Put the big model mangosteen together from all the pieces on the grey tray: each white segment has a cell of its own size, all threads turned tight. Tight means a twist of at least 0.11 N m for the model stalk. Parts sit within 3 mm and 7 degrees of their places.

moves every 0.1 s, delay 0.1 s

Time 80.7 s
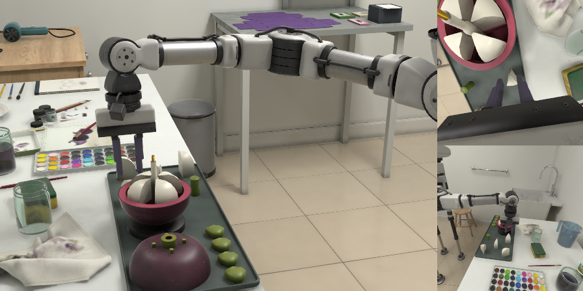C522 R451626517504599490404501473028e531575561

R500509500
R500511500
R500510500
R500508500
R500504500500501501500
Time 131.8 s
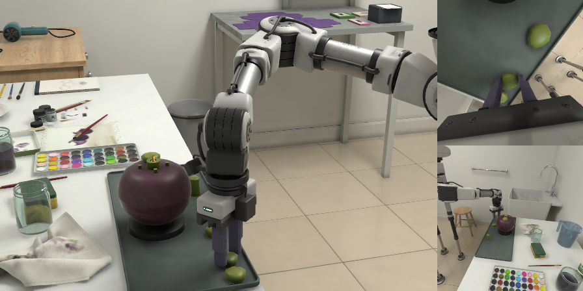C522 R500642466500600501553499585034e526567551

R500499500
R500492501
R499482501500499500500
R496469502500492500500
R492460504500484500500e506483504
R482457510500474500500e506484504
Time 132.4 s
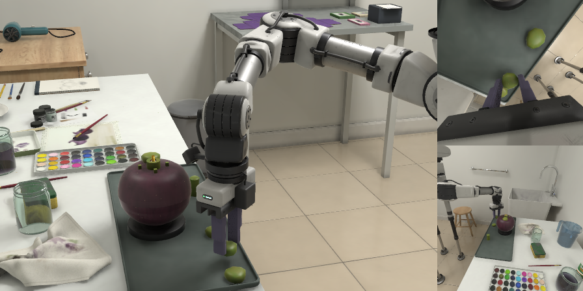C522 R500635466500600501549499587034e527564552

R472459515500466500500e505490504
R464465520500461500500e502496501
R460471522501458500500
R458475524501456500500
R457479525500456500500e497502496
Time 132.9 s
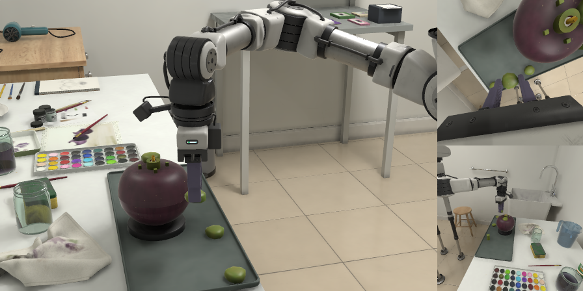C522 R484614474500600500489500599034e529560553

R457482527500458500500e496501494
R458485528501460501500e495501492
R463490526501467501500e496501493
R470495524500475501500
R483500519500484501500
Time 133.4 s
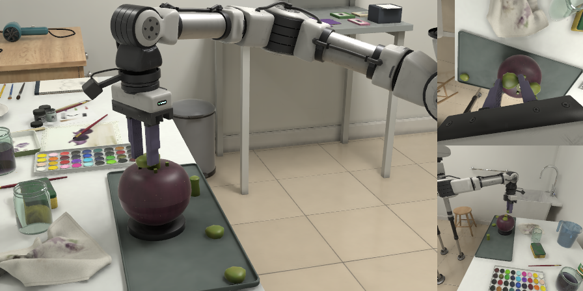C522 R462605487501600500426500567034e526561550

R494503513500490501500
R499503507
hold
R501501500501500500500
hold
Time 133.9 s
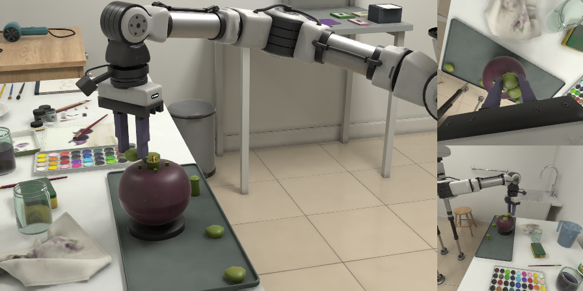C522 R458606494500600500416500554034e527562551

hold
R499504500
R499508499
R500509499
R500507500
